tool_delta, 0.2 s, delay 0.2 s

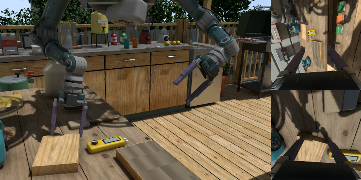R -228 397 805, -14 96 -23, 95 19 23, 80. L 165 263 854, -72 61 -33, 54 79 29, 80. Camera 431, 0 29 96, 100 -1 0

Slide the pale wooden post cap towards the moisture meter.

R506522498503508533500 L500501499
